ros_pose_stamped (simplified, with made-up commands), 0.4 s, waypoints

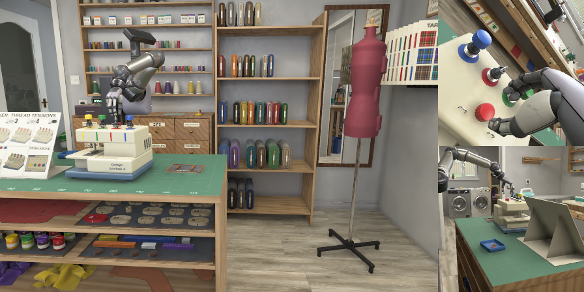R 172 -627 264, 0 0 -100, -8 -100 0, 38, tips 12 14 105, 20 64 105, 5 64 105, -9 34 55. Base. Camera 722 -1871 388, -7 98 -21, 100 8 0
pose: {position: {x: 0.1724, y: -0.6268, z: 0.2644}, orientation: {x: -0.999, y: 0.041, z: 0.000, w: 0.000}}
gripper: {position: 0.0378}
thumb: {thumb_x: 0.0124, thumb_y: 0.0138, thumb_z: 0.1050}
index: {index_x: 0.0201, index_y: 0.0642, index_z: 0.1049}
middle: {middle_x: 0.0054, middle_y: 0.0643, middle_z: 0.1050}
ring: {ring_x: -0.0085, ring_y: 0.0341, ring_z: 0.0550}
base: {forward: 0.0000, left: 0.0000, turn_left: 0.000}

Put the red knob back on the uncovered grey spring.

pose: {position: {x: 0.1717, y: -0.6266, z: 0.2201}, orientation: {x: -0.999, y: 0.041, z: 0.000, w: 0.000}}
thumb: {thumb_x: 0.0125, thumb_y: 0.0138, thumb_z: 0.1050}
middle: {middle_x: 0.0054, middle_y: 0.0642, middle_z: 0.1050}
ring: {ring_x: -0.0085, ring_y: 0.0341, ring_z: 0.0551}
base: {forward: -0.0001, left: 0.0000, turn_left: 0.000}
